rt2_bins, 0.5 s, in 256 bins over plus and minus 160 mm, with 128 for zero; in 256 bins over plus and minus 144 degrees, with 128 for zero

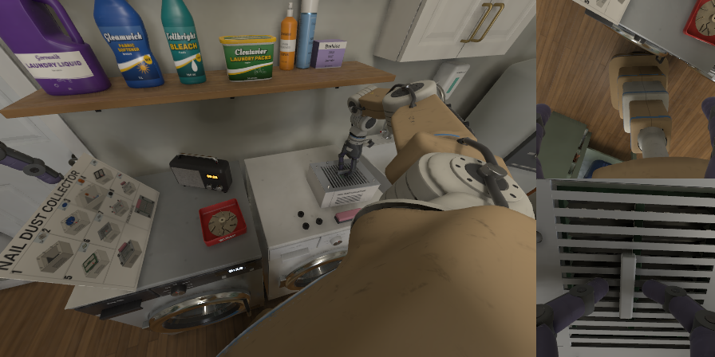R 254 -711 125, -1 1 -100, -83 56 1, 29, tips 0 -23 146, 0 22 147. L 398 95 486, 0 0 -100, 0 -100 0, 126, tips 0 75 146, 0 -74 147. Base. Head -45 44. Camera 74 -62 645, 51 -51 -70, -71 -71 0

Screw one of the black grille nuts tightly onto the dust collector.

0 126 129 155 128 127 128 198 128 128 128 128 128 128 128 128 128 128 128 128 0 128 128 128 128 128 128 128 128 128 128 128
